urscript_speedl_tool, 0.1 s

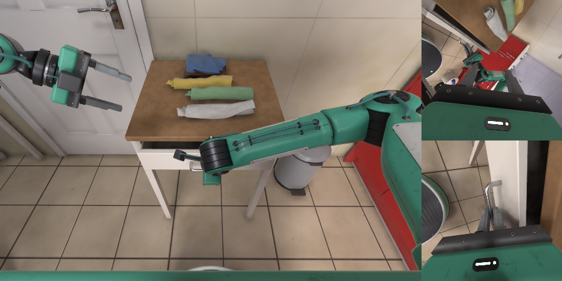R -6 584 359, -10 92 39, 0 -39 92, 10. L -207 295 388, 81 56 20, 43 -78 45, 64. Base. Head 0 50. Camera 1306, 0 77 64, 100 0 0

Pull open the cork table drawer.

speedl(in_tool([0.004, -0.099, -0.039, 0.15, 0.00, 0.04]), a=5) # right
rq_move(255) # right
speedl(in_tool([0.000, 0.000, 0.000, 0.00, 0.00, 0.00]), a=5) # left
rq_move(108) # left
set_base([0.000, 0.000, 0.00])
set_head([0.00, 0.00])
